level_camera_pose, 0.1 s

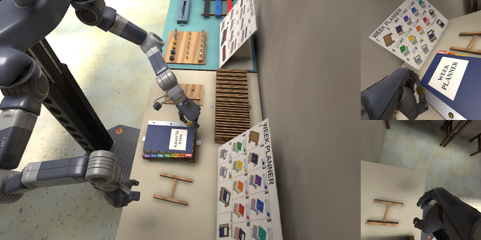R -195 770 227, 34 82 46, -48 57 -66, 29, tips 14 25 124, 23 68 126, 7 69 125, -10 40 66, -22 39 59. L -1 868 543, 0 100 1, -81 0 59, 8, tips 18 -31 106, 19 -63 108, 7 -43 65, -10 -40 58, -21 -41 53. Base. Camera 956, -4 84 55, 100 5 0
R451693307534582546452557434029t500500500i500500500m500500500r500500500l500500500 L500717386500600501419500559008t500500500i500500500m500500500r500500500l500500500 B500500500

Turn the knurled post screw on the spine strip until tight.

R451692307534582546452557434029r500500499 L500717385500600500449500586000t501490495i501512494m500500499r500500499l500499498
